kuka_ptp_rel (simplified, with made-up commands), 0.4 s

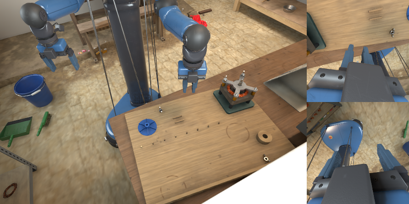R joints 12 -35 138 0 -103 -12, 215 -245 157, 0 0 -100, 0 -100 0, 94. L joints 13 -13 116 0 -103 -18, 348 277 116, 0 0 -100, -9 -100 0, 23. Torso joints 799. Base. Camera 812 155 635, -62 -3 -79, 3 100 -6

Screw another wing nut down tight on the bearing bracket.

R: PTP_REL {A1 0.17, A2 -0.04, A3 0.01, A4 0.02, A5 0.04, A6 -0.16}
L: PTP_REL {A1 -17.22, A2 2.36, A3 -6.45, A4 -0.12, A5 4.11, A6 31.81}
